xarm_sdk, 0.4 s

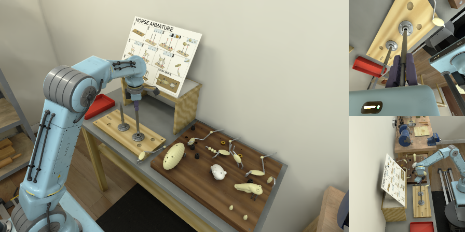R 558 108 176, 0 0 -100, -58 -81 0, 12. Base. Camera 65 -464 714, 64 46 -61, 62 -78 6
arm.set_servo_cartesian([557.7, 107.7, 176.1, -179.9, -0.1, -35.7])
arm.set_gripper_position(145)
base.move(0.0, 0.0, 0.0)

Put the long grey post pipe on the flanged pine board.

arm.set_servo_cartesian([556.4, 109.2, 167.1, -179.9, -0.1, -35.2])
arm.set_gripper_position(0)
base.move(0.0, 0.1, 0.0)
